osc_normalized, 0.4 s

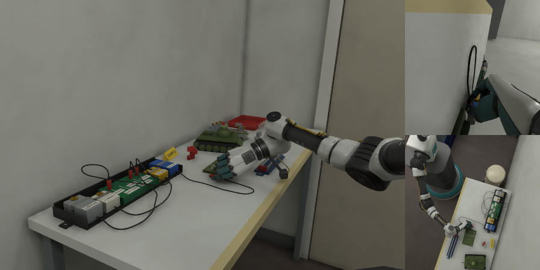R 584 -514 12, 84 3 -54, -2 100 3, 0, tips 15 35 124, 17 57 126, 7 44 69, -9 40 61, -21 39 55. Base. Camera 190 318 406, 46 -85 -27, -88 -48 3

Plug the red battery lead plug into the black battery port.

[0.020, 0.023, 0.122, 0.045, 0.013, -0.041, 1.00, -0.004, -0.014, 0.004, -0.005, 0.012, 0.006, 0.000, 0.000, -0.018, 0.001, -0.001, -0.023, -0.004, 0.007, -0.017, 0.000, 0.000, 0.000]
